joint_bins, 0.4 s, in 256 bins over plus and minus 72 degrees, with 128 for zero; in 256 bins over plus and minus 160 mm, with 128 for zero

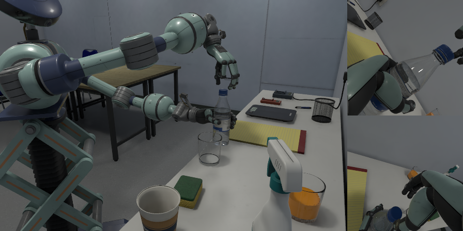R joints 105 14 -90 52 62 -112 103, 690 -209 242, 0 1 -100, 26 -96 -1, 58, tips 15 11 125, 24 83 125, 7 84 125, -10 40 66. L joints 56 -4 -62 54 11 -2 125, 689 -229 105, 8 -100 0, -100 -8 2, 45, tips 15 -19 124, 21 -84 125, 4 -75 125, -13 -76 122. Torso joints 325. Camera 307 -1018 451, 22 91 -35, 97 -24 -2

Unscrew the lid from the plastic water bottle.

128 128 128 128 128 128 128 155 128 128 128 128 128 128 128 128 128 128 128 128 128 128 128 128 128 128 128 34 128 121 127 128 134 127 128 133 128 129 131 128 128
